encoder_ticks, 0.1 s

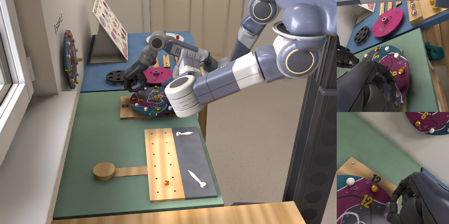R joints 22 27 -18 85 13 -79 -9, 559 -250 36, -9 -1 -100, 99 10 -9, 0, tips 16 41 106, 20 50 107, 6 46 61, -10 44 55, -22 43 50. L joints -4 65 -93 82 46 -57 38, 386 -177 37, -5 7 -100, -55 83 9, 0, tips 16 -42 105, 22 -50 107, 7 -46 60, -10 -44 54, -23 -43 49. Torso joints 595. Base. Camera 358 1080 760, 4 -85 -52, -100 -5 -1
2300,2358,1847,3011,2200,1151,1951,0,16,41,106,20,50,107,6,46,61,-10,44,55,-22,43,50,2003,2784,988,2983,2571,1397,2483,0,16,-42,105,22,-50,107,7,-46,60,-10,-44,54,-23,-43,49,595,0,0,2048

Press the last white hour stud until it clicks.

2302,2353,1847,3007,2200,1161,1946,0,17,41,105,19,50,106,6,46,61,-10,44,54,-22,43,49,2005,2777,985,2978,2566,1403,2481,1,18,-41,105,21,-51,106,7,-45,64,-10,-42,56,-22,-41,51,595,0,0,2048
